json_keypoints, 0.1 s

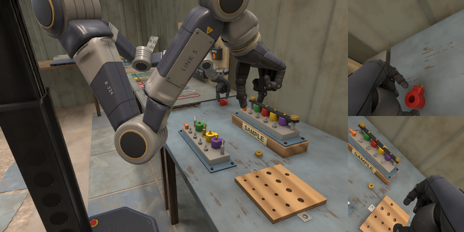R 441 -353 252, 0 0 -100, 99 17 0, 23, tips 15 21 124, 15 73 125, 7 44 74, -10 40 66, -21 39 59. L 703 197 41, 0 0 -100, -95 -30 0, 27, tips 15 -18 124, 15 -76 126, 6 -44 74, -10 -40 66, -22 -39 60. Base. Camera 130 -728 425, 28 87 -41, 94 -33 -5
{"right": {"points": [441.6, -353.5, 371.7, 420.5, -357.0, 251.8, 462.4, -349.8, 251.7], "thumb": [15.4, 21.0, 124.1], "index": [15.2, 73.5, 125.3], "middle": [6.6, 43.6, 73.7], "ring": [-10.1, 39.9, 65.9], "little": [-21.3, 38.7, 59.3]}, "left": {"points": [703.7, 197.9, 161.2, 681.1, 190.3, 41.3, 725.7, 204.4, 41.1], "thumb": [15.5, -18.0, 124.4], "index": [15.4, -75.7, 125.6], "middle": [6.5, -43.8, 74.2], "ring": [-9.9, -40.2, 65.8], "little": [-21.6, -39.3, 59.5]}, "base": [0.0, 0.0, 0.000]}

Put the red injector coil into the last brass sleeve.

{"right": {"points": [441.8, -353.7, 371.6, 420.5, -357.1, 251.7, 462.4, -349.9, 251.6], "thumb": [15.2, 21.1, 124.1], "index": [15.2, 73.4, 125.3], "middle": [6.6, 43.5, 73.0], "ring": [-10.1, 39.8, 65.8], "little": [-21.1, 38.8, 59.4]}, "left": {"points": [704.0, 197.0, 151.4, 681.5, 189.4, 31.5, 726.0, 203.5, 31.3], "thumb": [15.9, -17.8, 124.4], "middle": [6.5, -43.8, 74.3], "ring": [-10.0, -40.2, 65.1], "little": [-21.0, -39.2, 59.1]}, "base": [0.0, -0.1, 0.000]}
